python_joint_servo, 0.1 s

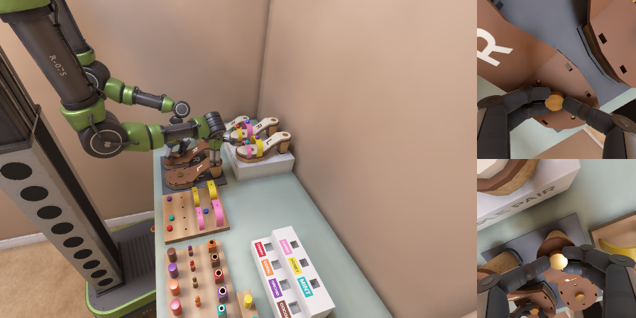R joints -9 0 82 35 -61 116, 481 -103 893, -1 -1 -100, -48 -88 1, 14, tips 0 -16 127, 12 16 130, -12 15 130. L joints -21 0 72 32 -96 51, 349 56 837, 1 -1 -100, -83 -55 -1, 14, tips 0 15 127, 12 -16 130, -12 -15 130. Torso joints 835. Base. Camera 188 -795 1539, 39 66 -64, 88 -47 5
right.servo_j([-0.158, 0.005, 1.424, 0.611, -1.056, 2.022])
right.gripper.move(0.014)
right.move_thumb(0.000, -0.016, 0.127)
right.move_index(0.012, 0.016, 0.130)
right.move_middle(-0.012, 0.015, 0.130)
left.servo_j([-0.368, -0.008, 1.263, 0.556, -1.679, 0.886])
left.gripper.move(0.014)
left.move_thumb(0.000, 0.015, 0.127)
left.move_index(0.012, -0.016, 0.130)
left.move_middle(-0.012, -0.015, 0.130)
torso.move(0.835)
base.move(0.000, 0.000, 0.000)

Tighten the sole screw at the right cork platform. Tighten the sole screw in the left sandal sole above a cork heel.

right.servo_j([-0.230, -0.051, 1.484, 0.309, -0.792, 2.645])
right.gripper.move(0.000)
right.move_thumb(0.000, -0.008, 0.123)
right.move_index(0.012, 0.008, 0.126)
right.move_middle(-0.012, 0.008, 0.126)
left.servo_j([-0.436, 0.063, 1.182, 0.342, -1.856, 0.515])
left.gripper.move(0.001)
left.move_thumb(0.000, 0.007, 0.123)
left.move_index(0.012, -0.008, 0.126)
left.move_middle(-0.012, -0.008, 0.126)
